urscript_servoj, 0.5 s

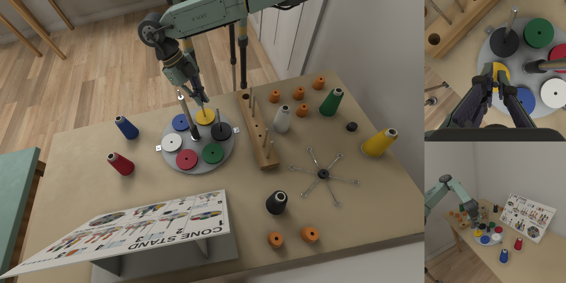R joints -33 110 85 134 86 100 35, 571 -129 120, 30 30 -91, 70 -71 0, 7. Torso joints 601. Base. Camera 1045 -108 646, -50 -2 -87, 18 97 -13
servoj([-0.5755, 1.9220, 1.4832, 2.3370, 1.5028, 1.7492, 0.6125])
rq_move(241)
set_torso([0.601])
set_base([0.000, 0.000, 0.0000])

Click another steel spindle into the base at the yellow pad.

servoj([-0.5637, 1.9048, 1.5284, 2.3446, 1.5399, 1.7314, 0.5957])
rq_move(255)
